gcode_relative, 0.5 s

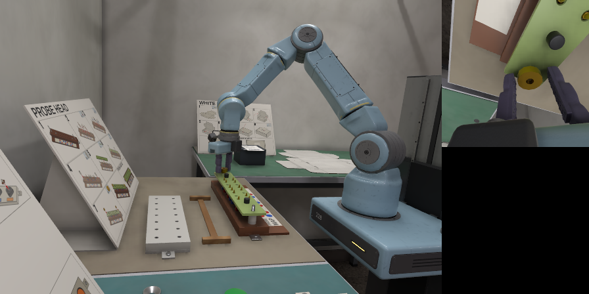R 438 -212 71, 0 0 -100, 79 61 0, 37. Base. Camera 680 713 306, -22 -96 -17, -97 22 7

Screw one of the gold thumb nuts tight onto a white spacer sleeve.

G91 G1 X3.7 Y3.0 Z0.0 A0.1 B-0.1 C1.2 S0.0
